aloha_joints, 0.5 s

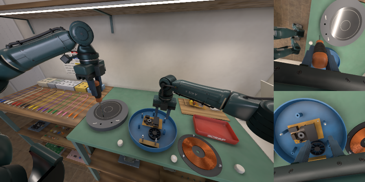R joints 92 3 -94 65 -87 88 58, 515 32 98, 0 -1 -100, 8 -100 1, 48. L joints 124 67 -95 111 113 -110 144, 369 310 286, 0 0 -100, 99 11 0, 29. Torso joints 335. Base. Camera 114 32 487, 80 30 -51, 35 -94 0
[2.161, 1.164, -1.653, 1.944, 1.968, -1.912, 2.520, 0.26, 1.605, 0.046, -1.640, 1.141, -1.511, 1.531, 1.010, 0.44, 0.335, 0.000, 0.000, 0.000]

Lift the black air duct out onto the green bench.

[2.161, 1.164, -1.652, 1.943, 1.969, -1.912, 2.520, 0.00, 1.598, -0.050, -1.638, 1.015, -1.515, 1.527, 0.981, 0.44, 0.335, 0.000, 0.000, 0.000]
